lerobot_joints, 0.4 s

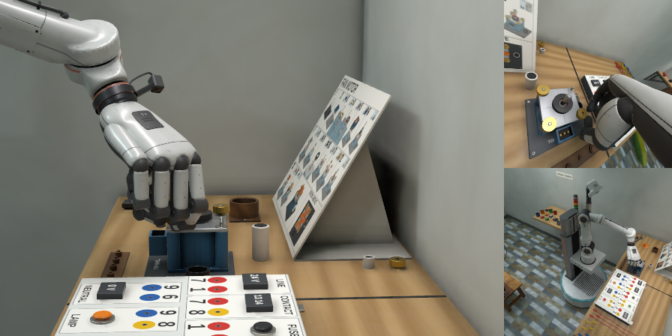R joints -24 -12 123 -58 68 64, 508 80 78, 0 1 -100, 77 -64 0, 2, tips 23 49 152, 26 83 155, 9 62 103, -14 57 92, -30 56 83. Torso joints 302. Base. Camera 672 -1046 390, -4 98 -19, 100 4 0
{"j1.pos": -24.1, "j2.pos": -11.9, "j3.pos": 122.6, "j4.pos": -58.1, "j5.pos": 67.9, "j6.pos": 63.8, "grip.pos": 1, "thumb_x.pos": 22.9, "thumb_y.pos": 49.5, "thumb_z.pos": 152.4, "index_x.pos": 25.8, "index_y.pos": 83.3, "index_z.pos": 155.1, "middle_x.pos": 8.8, "middle_y.pos": 61.6, "middle_z.pos": 103.3, "ring_x.pos": -14.1, "ring_y.pos": 57.2, "ring_z.pos": 92.0, "little_x.pos": -30.4, "little_y.pos": 55.7, "little_z.pos": 83.4, "t1.pos": 302.5, "forward.pos": 0.0, "left.pos": 0.0, "turn_left.pos": 0.0}

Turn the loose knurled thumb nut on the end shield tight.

{"j1.pos": -28.9, "j2.pos": -9.7, "j3.pos": 120.5, "j4.pos": -59.9, "j5.pos": 71.2, "j6.pos": 67.0, "grip.pos": 7, "thumb_x.pos": 26.0, "thumb_y.pos": 45.1, "thumb_z.pos": 154.9, "index_x.pos": 24.4, "index_y.pos": 87.7, "index_z.pos": 156.3, "middle_x.pos": 8.7, "middle_y.pos": 61.8, "middle_z.pos": 104.7, "ring_x.pos": -14.2, "ring_y.pos": 57.3, "ring_z.pos": 93.2, "little_x.pos": -30.2, "little_y.pos": 55.9, "little_z.pos": 84.8, "t1.pos": 302.4, "forward.pos": -0.1, "left.pos": -0.1, "turn_left.pos": 0.0}
